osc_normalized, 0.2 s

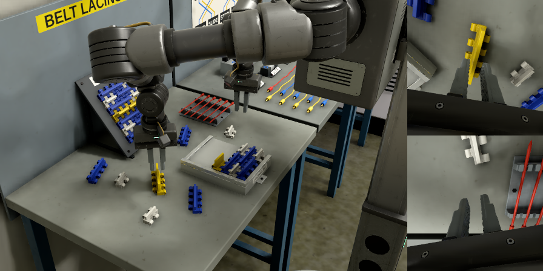R 419 -146 67, 0 0 -100, 97 22 0, 18. L 465 261 65, 0 0 -100, 76 65 0, 18. Base. Camera -181 1057 815, 44 -71 -54, -85 -53 0

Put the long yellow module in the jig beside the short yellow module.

[0.000, 0.000, 0.000, 0.000, 0.000, 0.000, 0.68, -0.002, 0.006, -0.061, 0.000, 0.000, 0.000, 0.68, 0.000, 0.000, 0.000]
